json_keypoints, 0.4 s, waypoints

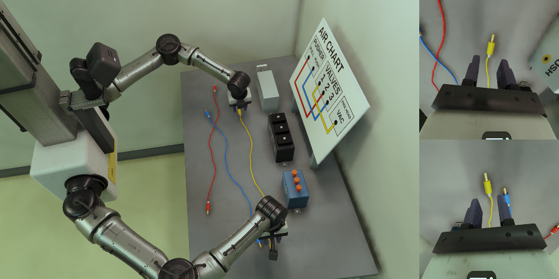R 598 -380 67, -1 -14 -99, -100 5 0, 32. L 627 216 66, 1 14 -99, 100 -5 0, 36. Base. Camera 463 -695 1141, 0 58 -81, 98 -17 -12
{"right": {"points": [598.8, -363.4, 185.4, 623.8, -381.3, 66.5, 571.7, -378.8, 66.6]}, "left": {"points": [626.5, 199.3, 185.1, 655.1, 214.8, 66.2, 599.1, 217.7, 66.3]}, "base": [0.0, 0.0, 0.000]}

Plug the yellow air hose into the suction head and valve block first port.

{"right": {"points": [600.5, -360.8, 131.3, 625.5, -378.8, 12.4, 573.4, -376.3, 12.5]}, "left": {"points": [627.7, 195.4, 131.4, 656.4, 210.8, 12.5, 600.3, 213.7, 12.6]}, "base": [-0.1, 0.0, 0.000]}
